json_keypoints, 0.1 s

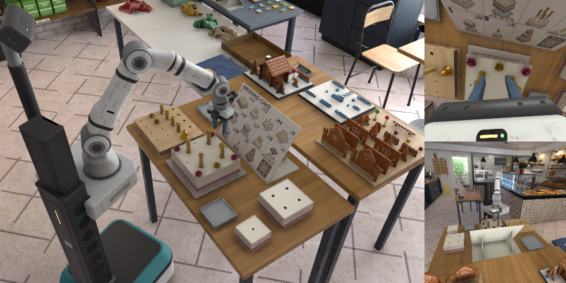R 469 -344 194, 0 -1 -100, -14 -99 1, 44. Base. Camera -712 -1072 1330, 63 41 -66, 55 -84 1
{"arm": {"points": [468.5, -343.2, 314.4, 473.0, -312.7, 194.2, 464.1, -375.8, 194.7]}, "base": [0.0, 0.0, 0.000]}

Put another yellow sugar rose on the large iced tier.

{"arm": {"points": [471.2, -299.8, 333.2, 475.6, -269.2, 213.0, 466.7, -332.3, 213.5]}}
